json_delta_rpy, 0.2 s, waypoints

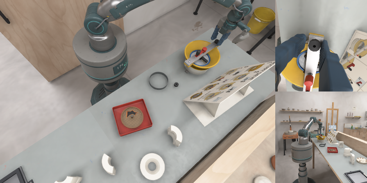R 628 401 149, 0 0 -100, 92 -39 0, 36. Base. Camera 640 -478 928, -26 36 -90, 81 58 0

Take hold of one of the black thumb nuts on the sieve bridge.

{"arm": {"position": {"x": 2.4, "y": 8.4, "z": 0.2}, "rotation": {"roll": 0.4, "pitch": -0.2, "yaw": 30.0}}}
